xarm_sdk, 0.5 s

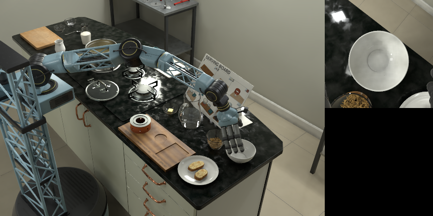R 579 -907 135, 23 -40 -89, -87 -50 0, 152, tips 0 -101 171, 30 99 173, 0 100 173, -30 100 172. Base. Camera -680 -1660 1367, 56 57 -60, 71 -70 0
arm.set_servo_cartesian([578.9, -907.0, 134.6, 179.9, -27.3, -59.9])
arm.set_gripper_position(850)
arm.move_thumb(0.0, -101.0, 171.1)
arm.move_index(30.3, 98.6, 173.5)
arm.move_middle(0.0, 99.7, 172.6)
arm.move_ring(-30.3, 100.1, 172.5)
base.move(0.0, 0.0, 0.0)

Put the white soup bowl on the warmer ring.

arm.set_servo_cartesian([578.5, -911.7, 113.3, 179.8, -27.4, -59.9])
arm.move_thumb(0.0, -97.8, 172.7)
arm.move_index(30.3, 95.1, 175.7)
arm.move_middle(0.0, 94.6, 175.5)
arm.move_ring(-30.3, 95.0, 175.3)
